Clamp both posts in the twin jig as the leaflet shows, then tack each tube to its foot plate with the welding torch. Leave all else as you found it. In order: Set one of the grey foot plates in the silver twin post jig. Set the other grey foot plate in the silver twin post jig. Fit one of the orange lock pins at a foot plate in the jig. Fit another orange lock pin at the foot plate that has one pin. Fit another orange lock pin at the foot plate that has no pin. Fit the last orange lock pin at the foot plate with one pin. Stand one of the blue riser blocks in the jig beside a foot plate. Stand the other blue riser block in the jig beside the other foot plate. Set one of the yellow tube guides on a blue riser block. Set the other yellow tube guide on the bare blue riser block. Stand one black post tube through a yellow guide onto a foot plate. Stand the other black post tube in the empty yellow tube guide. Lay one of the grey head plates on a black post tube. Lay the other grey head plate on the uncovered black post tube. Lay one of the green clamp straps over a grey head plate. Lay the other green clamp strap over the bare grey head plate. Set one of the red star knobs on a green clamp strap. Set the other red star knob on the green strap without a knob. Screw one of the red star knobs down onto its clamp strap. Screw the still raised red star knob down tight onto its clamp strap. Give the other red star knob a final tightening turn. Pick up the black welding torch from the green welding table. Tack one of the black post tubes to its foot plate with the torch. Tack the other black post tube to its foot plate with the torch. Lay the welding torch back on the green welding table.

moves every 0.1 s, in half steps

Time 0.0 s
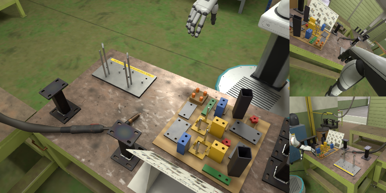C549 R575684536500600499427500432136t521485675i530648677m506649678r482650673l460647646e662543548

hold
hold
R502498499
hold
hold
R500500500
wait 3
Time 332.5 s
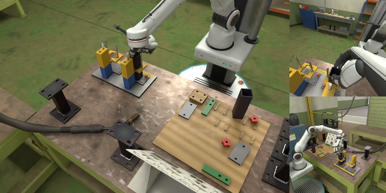C549 R478691496464590525558501581032t523542675i533592677m509599678r486561579l469559572e562604512

Rt499505499
hold
Rt498504499m500493499
Rt498502500m500494499
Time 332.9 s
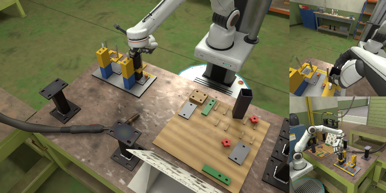C549 R478691496464590525558501581031t523542676i533591677m509598678r486561579l468559572e562604512

R501496502t499501500m500497499
R501478502t500501500m500500499
R506466499500498500500t500499500i500501500m500502500
R515466495500494500500t500495500i500505500m500505500r500499502l500499502
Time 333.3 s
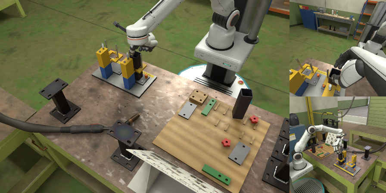C549 R479687496464590525558501581031t523542676i533591677m509598678r486561579l468559572e563603512

R531470487500488500500t499488500i500512500m500509500
R549472478499480498500t499484501i500516501m500512500r500497509l501497507
R567470469499472498500m500508500r500498506l501499504
R581470460499468498500m500502500l502498507
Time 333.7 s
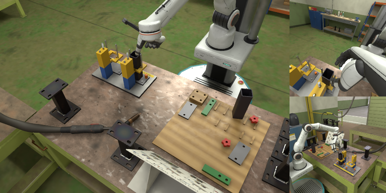C549 R488681491462590519545501589060t522527677i533607678m509610678r486558587l469557578e573596516

R586470458499466498500t500497500i500502500m500499500r500500503l501499506
R586470458501464497500
R584472459501464497500r500500503
R584472459499464498500r500500503l501500502
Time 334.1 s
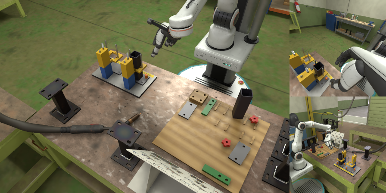C549 R507675482458591508519500598064t522524677i533609678m509609678r486558590l469556583e589589523

R583472459499466498500r500500503
R584472459498466496500r500500503
R583480457498466496500
R583490455499464498500
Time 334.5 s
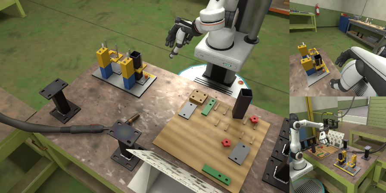C549 R525670472458591496493501600064t522524677i533609678m509609678r486557593l470556585e599586532

R582496453499464498500
R582498453499464498500
R582498453499464498500
R580498454496464497500
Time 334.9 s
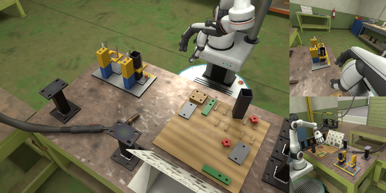C549 R543669462460591485466500594064t522524677i533609678m509609678r486557594l470556585e603585538

R580498454496462497500
R580498454497464499500
R580500454499464498500
R581502451498462496500
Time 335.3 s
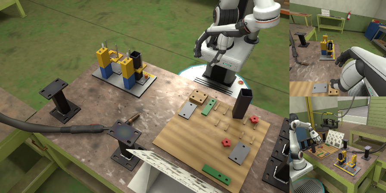C549 R561669451465590474442501581064t522524677i533609678m509609678r486557594l470556585e605585542

R579506452499462498500
R575514454499464498500
R574526455499462498500
R572534456499462498500
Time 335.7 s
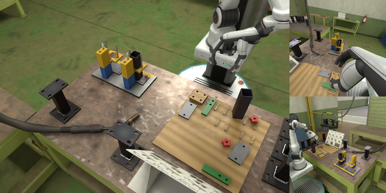C549 R577671442472590467424500565064t522524677i533609678m509609678r486557594l470556585e606585541

R570536457499464498500
R568538458501464497500
R569540459501462497500
R567540460499464498500
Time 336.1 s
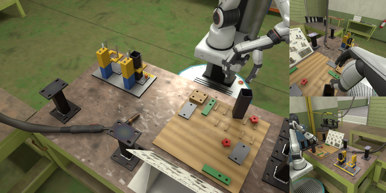C549 R593680432482591462409499542064t522524677i533609678m509609678r486557594l470556585e608585537

R558536465498468496500
R546534471498474496500
R529530481499482498500
R512526492499492498500
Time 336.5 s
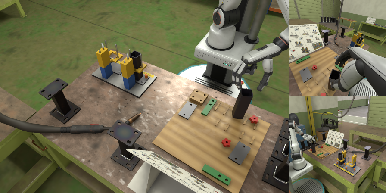C549 R607689425491591459402499520064t522524677i533609678m509609678r486557594l470556585e610586533

R501518497
R498508501
hold
hold
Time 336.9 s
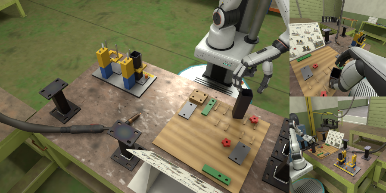C549 R607691425492591458402500520064t522524677i533609678m509609678r486557594l470556585e610586532

hold
hold
hold
R496500500
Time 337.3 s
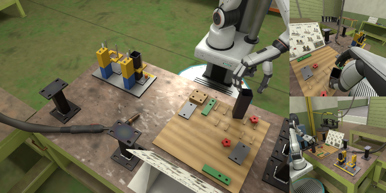C549 R607691425492591458402500520064t522524677i533609678m509609678r486557594l470556585e610586532

hold
hold
hold
hold
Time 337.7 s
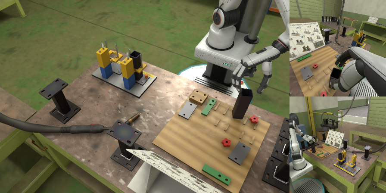C549 R607691424492591458402500520064t522524677i533609678m509609678r486557594l470556585e610586532

hold
R495512504500498500500
R492528506499498498500
R492538506
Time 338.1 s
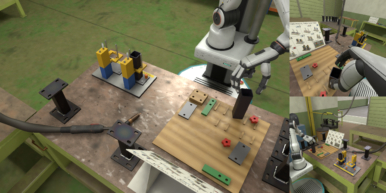C549 R606693425492591459402500519064t522524677i533609678m509609678r486557594l470556585e611586532

R495536504
R497530504
R497522504
hold
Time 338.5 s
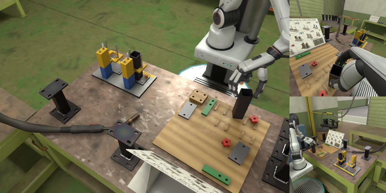C549 R605701425493590458402501519064t522524677i533609678m509609678r486557594l470556585e612587529

R499502503
hold
hold
Rt500502500i500499500m500498500
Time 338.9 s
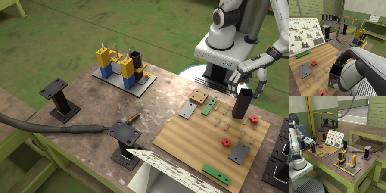C549 R605702425493590458402501519064t522524677i533609678m509609678r486557594l470556585e612587529

Rt500508500i500493500m500493500
Rt500512500i500488500m500488500
Rt500512500i500488500m500489500
Rt500506499i500499500m500498499r500500499l500500499
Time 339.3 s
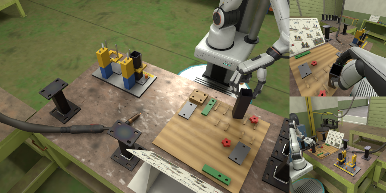C549 R606702425493590458402501519046t522531677i533599678m509599678r486557594l470556585e612587529

Rt501520495i499495498m500494497r500500496l500500496
Rt503535489i498487496m499487494l501500496
Rt503538487i498482495m499482493r500500496l501501496
Rt503539487i498478494m499478492r500500496l501501496
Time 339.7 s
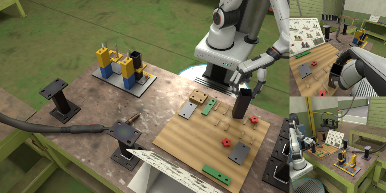C549 R605702425493590458402501519044t522536676i533601678m509600677r486557589l470556581e612587529

R498486501r500501496
R498472501m499479493r500501496l500501497
R498464501i498479495r500501496l500501497
R501462502t504538488i498480495m499480493r500501496l500501497
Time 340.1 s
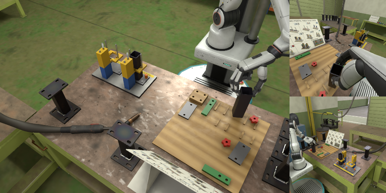C549 R605698425493591458402501519043t521535676i533599678m509600678r486558584l470558577e611587531

R501474502t504536488i498481495m500481493r500501496l500501497
Rt504534489i499482495m500482494r499501497l500501497
Rt504533490i499483496m500483494r499502498l500501498
R499494503t504532491
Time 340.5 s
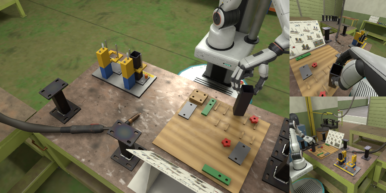C549 R605696425493591458402501519044t521535676i534599678m509600678r486559580l469559573e610586532

Rt504531491i498484496r500502499
Rm499484495
Rt504530491
hold
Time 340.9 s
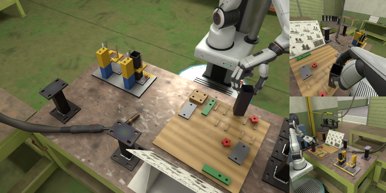C549 R605695425493591458402501519044t521535676i533599678m509600678r486561580l469559573e610586532

hold
hold
Rt504532491
hold
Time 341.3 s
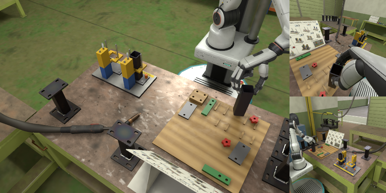C549 R605695425493591458402501519044t521534676i533599678m509600678r486561580l469559573e610586532

hold
hold
hold
hold
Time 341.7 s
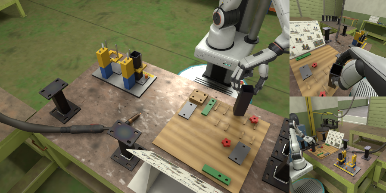C549 R605695425493591458402501519044t521534676i533599678m509600678r486561580l469559573e610586532

hold
hold
hold
hold
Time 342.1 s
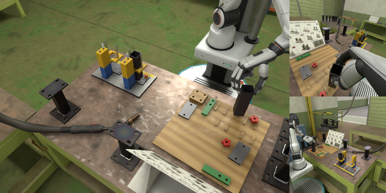C549 R605695425493591458402501519044t521534676i533599678m509600678r486561580l469559573e610586532

hold
hold
hold
hold
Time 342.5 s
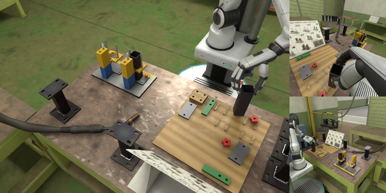C549 R605695425493591458402501519044t521534676i533599678m509600678r486561580l469559573e610586532

hold
R484490512499504498500
R468482525501508497500
R450476538503514496500
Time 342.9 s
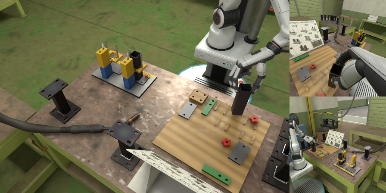C549 R602694428493591459402502522044t522534676i533599678m509600678r486561580l469559573e609586535

R437472549503518496500
R425468557503522496500
R421466561505526496500t504531491
R419466562504530498500
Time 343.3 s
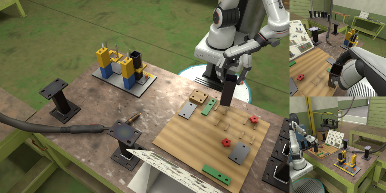C549 R587689439490592462407505536044t522534676i533599678m509600678r486561580l469559573e605585545

R422466563502530499500
R422468563503532501500
R421468566504534503500
R420468564504536503500
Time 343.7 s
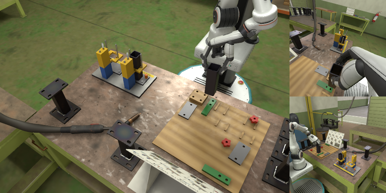C549 R569683452483593466418506557044t522534676i533599678m509600678r486561580l469559573e604585554

R420468564504538503500
R420470564504538503500
R419470562504538505500
R421470561506536504500
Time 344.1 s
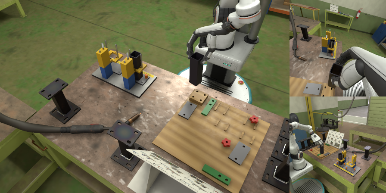C549 R551677466475593474436504577044t522534676i533599678m509599678r486561580l469559573e606586556

R418472560508536503500
R417472558508536503500
R416472557508534503500
R416472557508534503500
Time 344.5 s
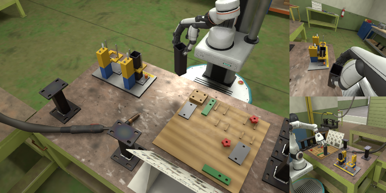C549 R533672478470594485457501590044t522534676i533599678m509599678r486561580l469559573e607585552

R415474558510534502500
R415474558510532502500
R415474558511530504500
R415474558511530504500
